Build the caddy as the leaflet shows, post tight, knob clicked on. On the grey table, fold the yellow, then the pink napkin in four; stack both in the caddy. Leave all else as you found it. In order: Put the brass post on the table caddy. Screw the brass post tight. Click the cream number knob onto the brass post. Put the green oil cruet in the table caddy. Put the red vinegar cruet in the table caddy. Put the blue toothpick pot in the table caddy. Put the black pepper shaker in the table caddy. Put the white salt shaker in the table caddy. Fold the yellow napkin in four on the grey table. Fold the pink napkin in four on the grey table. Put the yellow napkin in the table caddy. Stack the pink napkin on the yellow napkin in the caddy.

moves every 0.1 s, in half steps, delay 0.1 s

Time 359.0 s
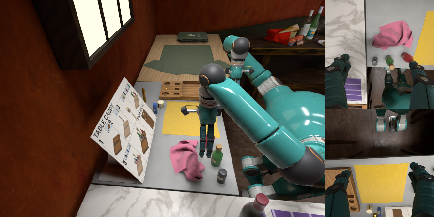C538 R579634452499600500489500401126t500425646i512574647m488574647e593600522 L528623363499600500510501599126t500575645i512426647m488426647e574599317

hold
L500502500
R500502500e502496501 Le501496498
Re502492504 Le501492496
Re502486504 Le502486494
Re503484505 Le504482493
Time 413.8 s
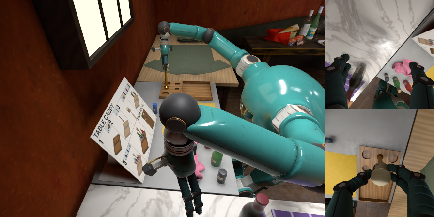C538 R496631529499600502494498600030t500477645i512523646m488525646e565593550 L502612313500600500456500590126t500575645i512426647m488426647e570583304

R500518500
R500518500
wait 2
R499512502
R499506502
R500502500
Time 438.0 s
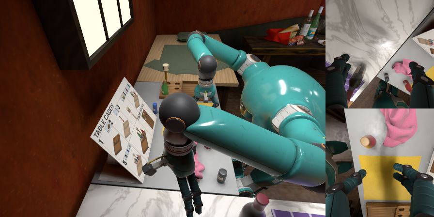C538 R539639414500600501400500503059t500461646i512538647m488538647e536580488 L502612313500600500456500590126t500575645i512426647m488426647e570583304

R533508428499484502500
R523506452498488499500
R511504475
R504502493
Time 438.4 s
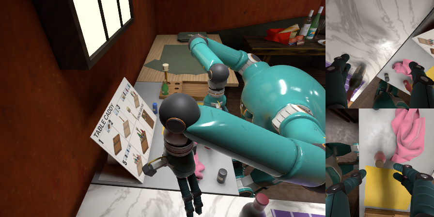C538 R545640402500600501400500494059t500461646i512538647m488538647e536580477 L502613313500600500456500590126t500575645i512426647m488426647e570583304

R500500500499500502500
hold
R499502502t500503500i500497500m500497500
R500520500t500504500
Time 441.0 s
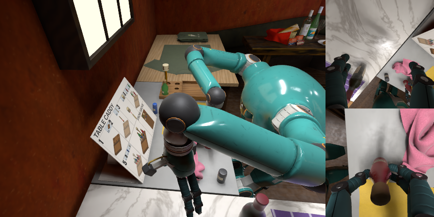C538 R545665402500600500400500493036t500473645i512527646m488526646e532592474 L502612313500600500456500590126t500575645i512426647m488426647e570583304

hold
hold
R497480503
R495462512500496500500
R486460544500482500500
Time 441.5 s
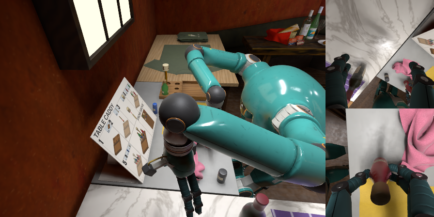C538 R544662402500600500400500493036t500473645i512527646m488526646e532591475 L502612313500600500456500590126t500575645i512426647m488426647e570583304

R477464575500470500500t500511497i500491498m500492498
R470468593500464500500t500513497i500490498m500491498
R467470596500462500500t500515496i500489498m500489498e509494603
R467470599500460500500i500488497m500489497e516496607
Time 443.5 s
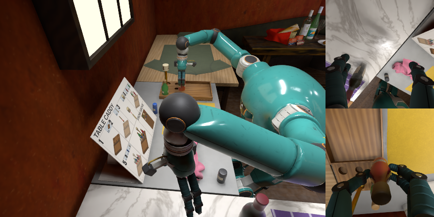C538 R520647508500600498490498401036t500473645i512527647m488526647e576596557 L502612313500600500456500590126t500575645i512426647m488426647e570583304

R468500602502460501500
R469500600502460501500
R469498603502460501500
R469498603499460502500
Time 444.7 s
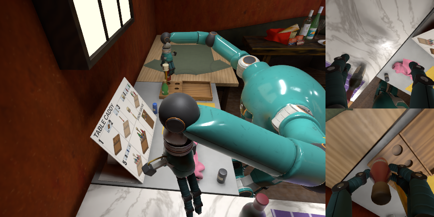C538 R499653549501600499567498426036t500473645i512527647m488526647e573601557 L502612313500600500456500590126t500575645i512426647m488426647e570583304

R497504492499496502500
hold
hold
hold
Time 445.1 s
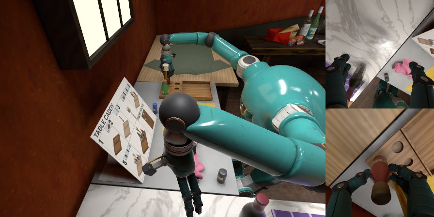C538 R498654547501600498569498428036t500473645i512527647m488526647e572601556 L502612313500600500456500590126t500575645i512426647m488426647e570583304

R501504498
R501508498
R502510501
R502510501
R502510501
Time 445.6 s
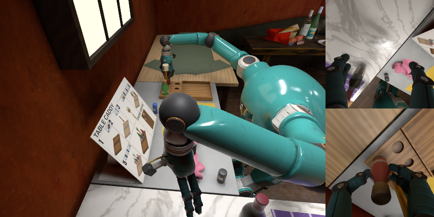C538 R498656547501600498569498428036t500473645i512527647m488526647e572602556 L502612313500600500456500590126t500575645i512426647m488426647e570583304

R501510498
R501510498
R500510500
R500510500
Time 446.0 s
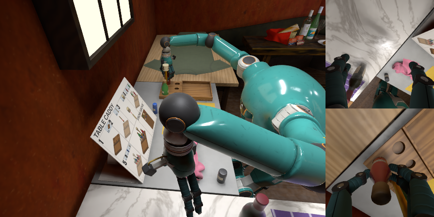C538 R498658547501600498569498428036t500473645i512527647m488526647e572602557 L502612313500600500456500590126t500575645i512426647m488426647e570583304

R500508500
R500504500
hold
hold
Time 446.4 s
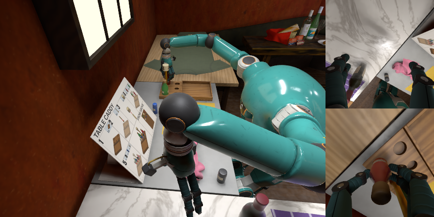C538 R498660547501600498569498428036t500473645i512527647m488526647e572603557 L502612313500600500456500590126t500575645i512426647m488426647e570583304

R500506500t500509498i500492498m500493498
R500510500t500501500i500499500m500499500
Rt500499500i500501500m500501500
R500502500t500498500i500503500m500503500
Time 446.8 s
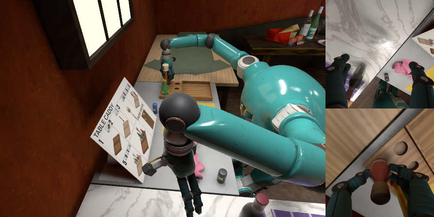C538 R498662547501600498569498428038t500472646i512528647m488527647e572603557 L502612313500600500456500590126t500575645i512426647m488426647e570583304

Rt500497500i500504500m500503500
Rt500494500i500506500m500506500
Rt500494500i500506500m500507500
Rt500495500i500504500m500505500
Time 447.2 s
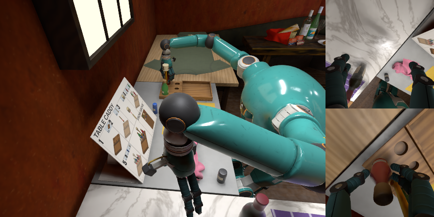C538 R498662547501600498569498428047t500468646i512533647m488531647e572603557 L502612313500600500456500590126t500575645i512426647m488426647e570583304

hold
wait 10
R500496500
R500486500
R500472500
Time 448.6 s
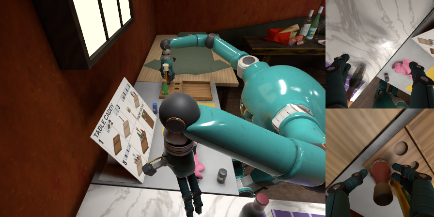C538 R498662547501600498569498428054t500464646i512535647m488535647e572603557 L502612313500600500456500590126t500575645i512426647m488426647e570583304

R500444500
R503420497t500504500i500496500m500496500
R513408488502498501500t500505500i500495500m500495500
R527406475i500495500m500495500e510468498
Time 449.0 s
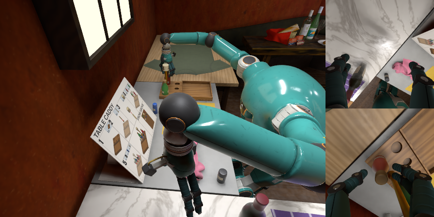C538 R499650547501600498569498428053t500465646i512535647m488534647e572601556 L502612313500600500456500590126t500575645i512426647m488426647e570583304

R541412462501498498500t500505499m500496499e523468501
R552420450501496498500t500501500i500499500m500499500
R550428440500494500500i500499500
R542438433498494499500
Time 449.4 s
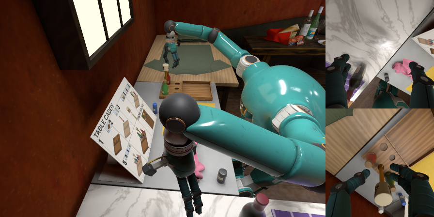C538 R507631539500600499571500429042t500470645i512530647m488529646e576594556 L502612313500600500456500590126t500575645i512426647m488426647e570583304

R526454422500496497500
R508470412501496498500
R493486401500494500500
R483496395e445488463
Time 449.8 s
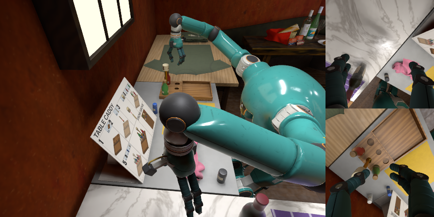C538 R512621523500600500573500432043t500469646i512530647m488530647e573592554 L502612313500600500456500590126t500575645i512426647m488426647e570583304

R474500393498496499500e437488453
R468502393498494499500e434488445
R459512401e439484442
R453524411500496500500e445488442
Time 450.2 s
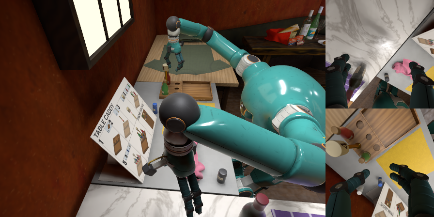C538 R507620500500600500576500435043t500469646i512530647m488530647e560589544 L502612313500600500456500590126t500575645i512426647m488426647e570583304

R445544429500496500500
R439564445500496500500
R436576455499494502500
R435578456
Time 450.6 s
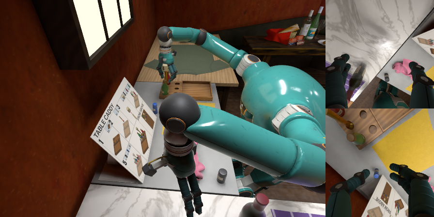C538 R494631482501600500578499437043t500469646i512530647m488530647e545592530 L502612313500600500456500590126t500575645i512426647m488426647e570583304

R437578456500496503500
R440574459500496503500e462530449
R452560467499496502500
R467540477
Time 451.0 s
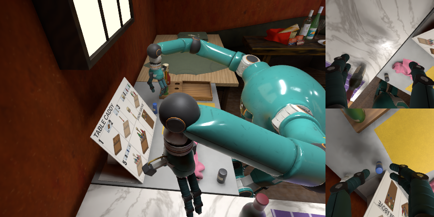C538 R482646474500600500580500440043t500469646i512530647m488530647e538598521 L502612313500600500456500590126t500575645i512426647m488426647e570583304

R482520490
R494506498502500501500
hold
hold
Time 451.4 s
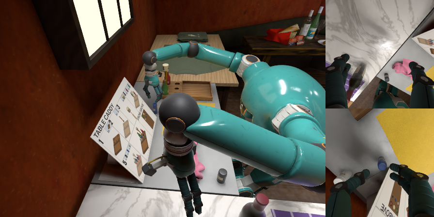C538 R477651471500600500580500441043t500469646i512530647m488530647e536601517 L502612313500600500456500590126t500575645i512426647m488426647e570583304

R501514498t500503500i500497500m500496500
R501532496t500504499i500497499m500497499
R501548496t500503500i500497500m500497500
R503552497t500504499i500496499m500497499
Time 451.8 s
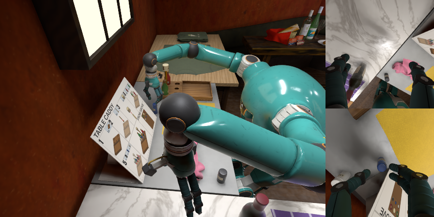C538 R477655471500600500580500441039t500471645i512528647m488528647e535602517 L502612313500600500456500590126t500575645i512426647m488426647e570583304

R501548498t500500501i500501500m500500501
R500540500t500499500i500501500m500500501
R500522500m500501500
R500508500
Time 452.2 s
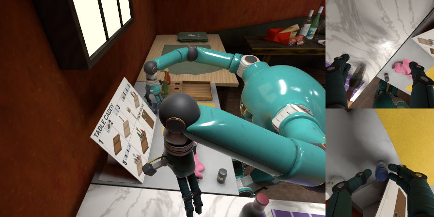C538 R477666470500600501580500441037t500473645i512527646m488527647e535608518 L502612313500600500456500590126t500575645i512426647m488426647e570583304

hold
Rt500504500i500496500m500495500
hold
Rt500504500i500496500
Rt500504500i500496500m500495500
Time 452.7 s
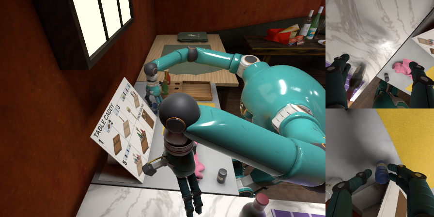C538 R477666470500600500581500441030t500476645i512524646m488523647e535608518 L502612313500600500456500590126t500575645i512426647m488426647e570583304

Rt500504500i500496500m500495500
Rt500504500i500496500m500495500
Rt500504500i500496500m500495500
Rt500499500i500496500m500499500
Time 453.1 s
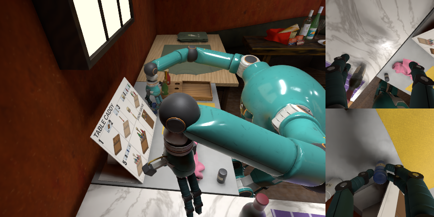C538 R477666470500600500581500441022t500479645i512520646m488518647e535608518 L502612313500600500456500590126t500575645i512426647m488426647e570583304

Rt500503499i500498499m500497499
Rt500508497i500495498m500494498
Rt500513496i500494498m500492497
Rt500511496i500493498
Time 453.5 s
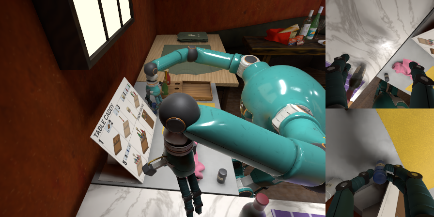C538 R477666470500600500581500441020t500480645i512519646m488517647e535608518 L502612313500600500456500590126t500575645i512426647m488426647e570583304

Rt500511496i500492497m500491497
hold
Ri500491497
Rt500511496
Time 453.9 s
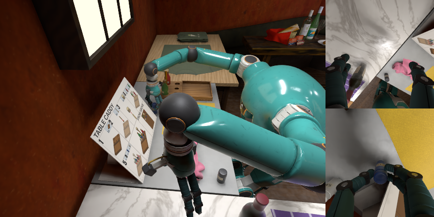C538 R477666470500600500581500441019t500481645i512519646m488517647e535608518 L502612313500600500456500590126t500575645i512426647m488426647e570583304

hold
R500496500m500490497
R502482501t500512496e505486504
R509464502i500490497e506474505
R533454508500506500500
R556448514498512499500
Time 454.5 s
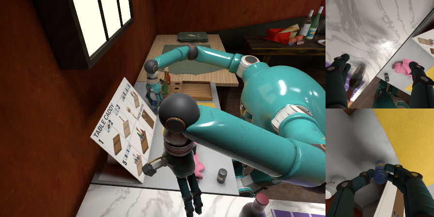C538 R479661471500600500580500440019t500481645i512519646m488517647e536605518 L502612313500600500456500590126t500575645i512426647m488426647e569584304

R570458532498514499500
R570462545498514499500
R567478563500514497500
R561492576500516497500e562486572
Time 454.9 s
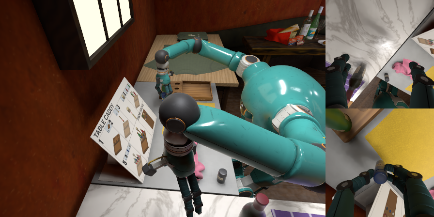C538 R494652478500600499574500432019t500481645i512518646m488517647e544600531 L502612313500600500456500590126t500575645i512426647m488426647e570583304

R556500585498516499500
R556500588498516499500
R553500588500516497500
R550500589500516497500
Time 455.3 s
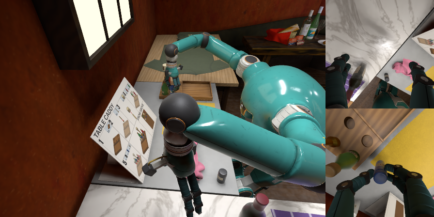C538 R508652499500600498564498423019t500481645i512518646m488517647e563598550 L502612313500600500456500590126t500575645i512426647m488426647e570583304

R546502590500514497500
R538504591498512499500
R519510588500508500500
R499516584501504498500
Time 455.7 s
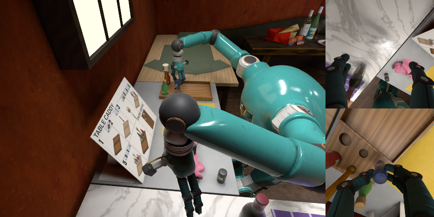C538 R515652516501600497557497418019t500481645i512518646m488517647e576598557 L502612313500600500456500590126t500575645i512426647m488426647e570583304

R489516567501502498500
R489512546
R493506523
hold
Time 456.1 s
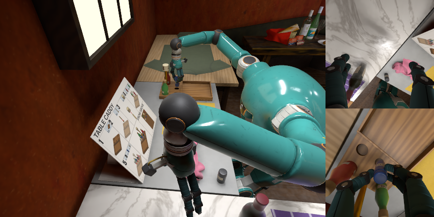C538 R514655529501600498556497417019t500481645i512518646m488517647e582598560 L502612313500600500456500590126t500575645i512426647m488426647e570583304

hold
hold
R500502500
R500506500
R500510500
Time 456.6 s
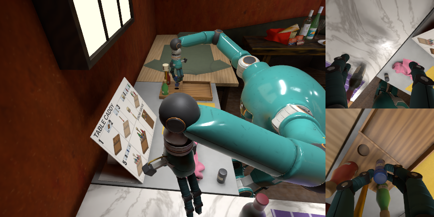C538 R514656529501600498556498417019t500481645i512518646m488517647e582599560 L502612313500600500456500590126t500575645i512426647m488426647e570583304

R498512499499500502500
R498512499e503494500
R500512500
R501510498
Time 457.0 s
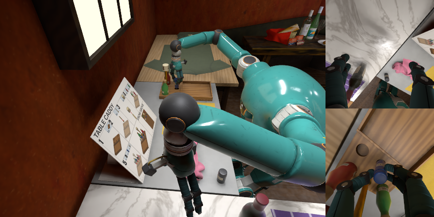C538 R514658529501600497556497417019t500481645i512518646m488517647e582598560 L502612313500600500456500590126t500575645i512426647m488426647e570583304

R501512498
R500512500
R500510500498500499500
R500506500
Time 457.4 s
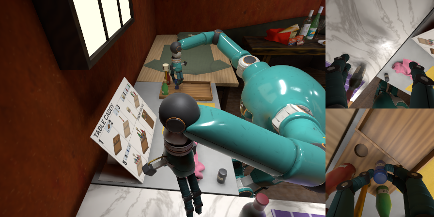C538 R514661529501600497556497417019t500481645i512518646m488517647e582598560 L502612313500600500456500590126t500575645i512426647m488426647e570583304

hold
hold
hold
R500506500t500506498i500495499m500495498
R500510500t500500501i500499500m500499500
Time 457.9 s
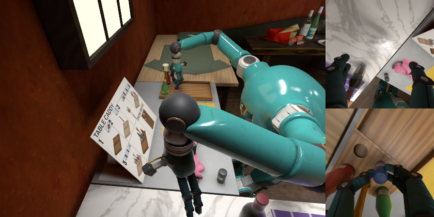C538 R514662529501600497556497417019t500481645i512519646m488517647e582599560 L502612313500600500456500590126t500575645i512426647m488426647e570583304

R500508500t500499500i500501500m500502500
Rt500498500i500503500m500503500
Rt500497499i500504500m500504500
Rt500493500i500507500m500508500
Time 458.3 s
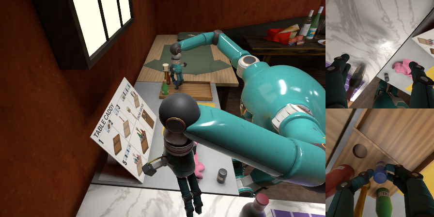C538 R514663529501600497556497417024t500479646i512521647m488519647e582599560 L502612313500600500456500590126t500575645i512426647m488426647e570583304

Rt500494500i500505500
hold
hold
hold
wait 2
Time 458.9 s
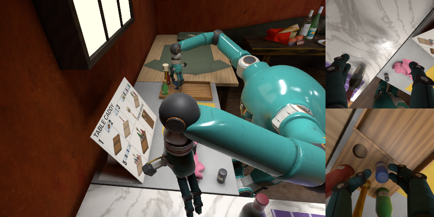C538 R514663529501600497556497417037t500472646i512526647m488527647e582599560 L502612313500600500456500590126t500575645i512426647m488426647e570583304

hold
R500498500
R500486500
R500472497t500496500i500504500m500504500
R503452484t500494500i500506500m500506500
R508436467
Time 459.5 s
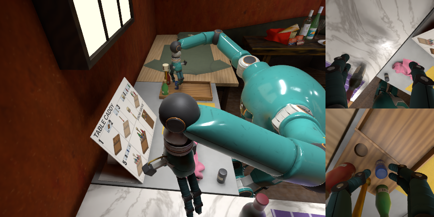C538 R514659528501600497556497417041t500470646i512528647m488529647e582599560 L502612313500600500456500590126t500575645i512426647m488426647e570583304

R513436440500498500500
R518446415501496498500
R521456402501496498500
R520462398e456486475
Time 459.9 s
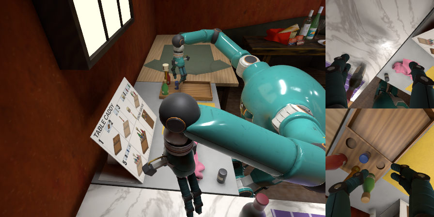C538 R517646514501600497557497418048t500467646i512532647m488532647e578596558 L502612313500600500456500590126t500575645i512426647m488426647e570583304

R521474396500498500500e452482469
R522486395500496500500
R522494392500496500500
R521498391500496500500
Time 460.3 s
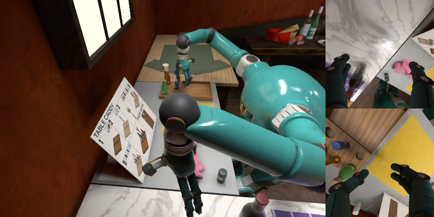C538 R521641491501600498559498419049t500467646i512532647m488532647e568593552 L502612313500600500456500590126t500575645i512426647m488426647e570583304

R521500391
R523500391500498500500e436486434
R523500391500496500500e439482426
R522500389e442484420
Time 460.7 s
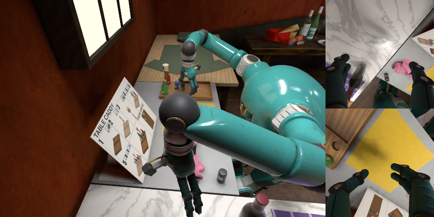C538 R526641467500600499561499420049t500467646i512532647m488533647e553591539 L502612313500600500456500590126t500575645i512426647m488426647e570583304

R521500391498498499500e446486413
R521500391498496499500
R523502391500496500500
R523500391
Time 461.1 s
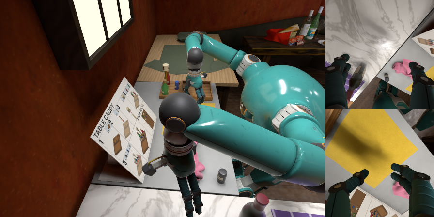C538 R530641443501600499563499422049t500467646i512532647m488533647e541588520 L502612313500600500456500590126t500575645i512426647m488426647e570583304

R522500389500498500500e473488397
R521500391499496502500e482486392
R522502392499496502500e490490393
R523506391e495498393
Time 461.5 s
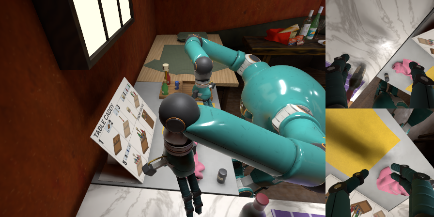C538 R535641419500600500564500424049t500467646i512532647m488533647e534586497 L502612313500600500456500590126t500575645i512426647m488426647e570583304

R522512392500496500500e501504392
R521518394e508508393
R522522392e515512394
R522526392497496500500e522516392
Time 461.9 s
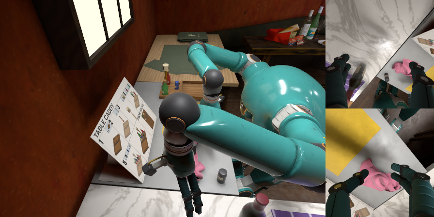C538 R539644395500600500566500425049t500467646i512532647m488533647e535586473 L502612313500600500456500590126t500575645i512426647m488426647e570583304

R522526392e530516399
R521526394499496502500
R521526396
R520524404500498500500
